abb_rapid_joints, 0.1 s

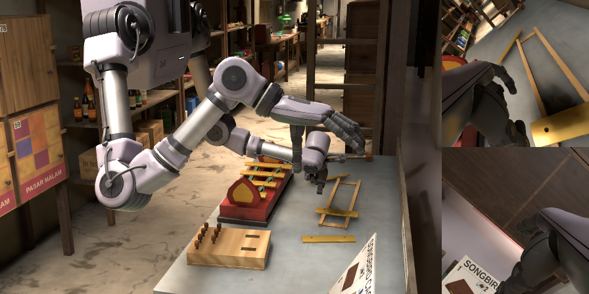R joints 11 27 132 23 -80 11, 522 -326 439, 36 1 -93, 92 14 36, 96, tips 15 -12 123, 26 105 124, 5 106 125, -16 106 122, -40 102 103. L joints 8 5 70 -32 -85 101, 421 420 75, -1 0 -100, 13 -99 0, 27, tips 15 -17 108, 24 -76 110, 5 -43 74, -11 -40 66, -27 -37 59. Torso joints 638. Base. Camera 618 -1226 728, -30 91 -29, 95 31 -3
T_ROB_R: MoveAbsJ [10.8,27.1,131.7,23.2,-80.4,11.0], vmax, fine, tool0;
T_ROB_R: g_MoveTo 96.0;
T_ROB_R: Set_thumb [15.0,-12.1,123.1];
T_ROB_R: Set_index [25.9,105.4,124.4];
T_ROB_R: Set_middle [5.0,106.3,125.3];
T_ROB_R: Set_ring [-16.1,106.2,121.7];
T_ROB_R: Set_little [-39.7,102.0,103.2];
T_ROB_L: MoveAbsJ [8.1,5.1,70.3,-31.6,-84.5,101.1], vmax, fine, tool0;
T_ROB_L: g_MoveTo 27.4;
T_ROB_L: Set_thumb [15.3,-17.1,108.1];
T_ROB_L: Set_index [23.5,-75.6,109.5];
T_ROB_L: Set_middle [5.0,-43.3,74.3];
T_ROB_L: Set_ring [-11.3,-40.2,66.1];
T_ROB_L: Set_little [-27.0,-37.5,59.2];
Set_torso [637.6];
Set_base [0.0,0.0,0.0];

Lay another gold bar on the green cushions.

T_ROB_R: MoveAbsJ [10.8,27.3,131.7,23.4,-80.3,11.1], vmax, fine, tool0;
T_ROB_L: MoveAbsJ [15.4,2.1,57.8,-35.6,-80.0,104.8], vmax, fine, tool0;
T_ROB_L: g_MoveTo 27.5;
T_ROB_L: Set_thumb [15.4,-16.8,107.9];
T_ROB_L: Set_index [23.3,-75.6,109.5];
T_ROB_L: Set_middle [5.0,-43.0,73.6];
T_ROB_L: Set_ring [-11.4,-40.4,65.6];
T_ROB_L: Set_little [-27.3,-37.4,59.3];
Set_base [0.0,0.1,0.0];
